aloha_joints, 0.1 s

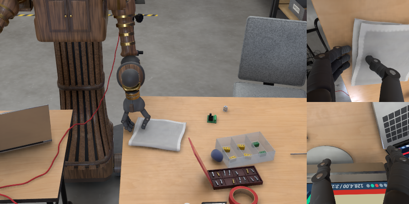R joints 47 22 58 16 -107 -102, 661 -452 115, 0 0 -100, 0 100 0, 126, tips 0 -75 145, 23 74 147, 0 74 147, -23 74 147. L joints 10 7 105 0 -111 -104, 503 298 21, 7 12 -99, 22 97 13, 36, tips 0 27 145, 23 -25 146, 0 -26 146, -23 -26 146. Torso joints 709. Camera 1901 248 1085, -83 7 -56, 7 100 3
[0.175, 0.116, 1.833, 0.000, -1.933, -1.817, 0.28, 0.000, 0.027, 0.145, 0.023, -0.025, 0.146, 0.000, -0.026, 0.146, -0.023, -0.026, 0.146, 0.822, 0.390, 1.014, 0.273, -1.864, -1.783, 1.00, 0.000, -0.075, 0.145, 0.023, 0.074, 0.147, 0.000, 0.074, 0.147, -0.023, 0.074, 0.147, 0.709]

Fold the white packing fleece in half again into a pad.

[0.172, 0.115, 1.829, -0.002, -1.925, -1.817, 0.28, 0.000, 0.025, 0.145, 0.023, -0.024, 0.146, 0.000, -0.024, 0.146, -0.023, -0.024, 0.146, 0.824, 0.389, 1.011, 0.271, -1.864, -1.783, 1.00, 0.000, -0.075, 0.145, 0.023, 0.074, 0.147, 0.000, 0.074, 0.147, -0.023, 0.074, 0.147, 0.709]
